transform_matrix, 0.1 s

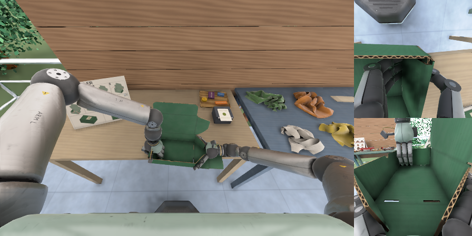R 446 -89 807, 4 99 -11, 100 -3 2, 126, tips 0 -100 127, 23 98 132, 0 90 135, -23 93 134. L 427 136 810, 1 14 -99, 11 98 15, 45, tips 0 32 145, 23 -30 147, 0 -30 147, -23 -30 147. Base. Head 0 49. Camera 131 -1 1463, 66 0 -75, 0 -100 0
right matrix: -0.015 0.999 0.036 0.446 0.109 -0.034 0.993 -0.089 0.994 0.019 -0.108 0.807; gripper: 0.126; thumb: 0.000 -0.100 0.127; index: 0.023 0.098 0.132; middle: 0.000 0.090 0.135; ring: -0.023 0.093 0.134
left matrix: -0.993 0.114 0.013 0.427 0.115 0.983 0.145 0.136 0.004 0.145 -0.989 0.810; gripper: 0.045; thumb: 0.000 0.032 0.145; index: 0.023 -0.030 0.147; middle: 0.000 -0.030 0.147; ring: -0.023 -0.030 0.147
base: 0.000 0.000 0.000
head: -0.001 0.851

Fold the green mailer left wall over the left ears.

right matrix: 0.004 1.000 0.029 0.445 0.080 -0.029 0.996 -0.090 0.997 -0.002 -0.080 0.802; thumb: 0.000 -0.099 0.128; index: 0.023 0.097 0.131; middle: 0.000 0.086 0.137; ring: -0.023 0.093 0.135
left matrix: -0.993 0.114 0.012 0.428 0.114 0.981 0.154 0.137 0.006 0.155 -0.988 0.809; gripper: 0.040; thumb: 0.000 0.027 0.145; index: 0.023 -0.029 0.147; middle: 0.000 -0.029 0.147; ring: -0.023 -0.024 0.146
head: -0.002 0.852
